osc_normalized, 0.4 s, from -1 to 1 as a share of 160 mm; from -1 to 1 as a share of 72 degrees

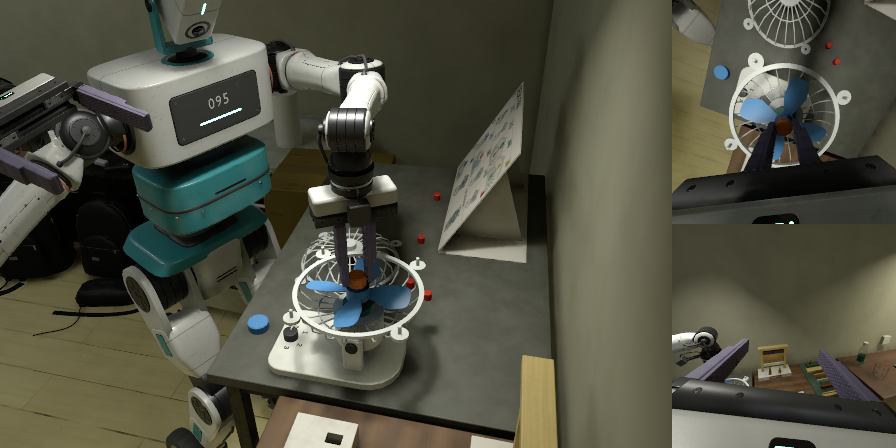R 414 -350 501, 96 22 -15, 20 -97 -14, 128. L 538 -50 189, 1 0 -100, 54 84 0, 30. Base. Camera 1047 -591 773, -60 59 -54, 73 68 -6

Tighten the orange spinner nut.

[0.000, 0.000, 0.000, 0.000, 0.000, 0.000, -1.00, 0.000, 0.000, 0.000, -0.001, -0.002, -0.075, 0.99, 0.000, 0.000, 0.000]
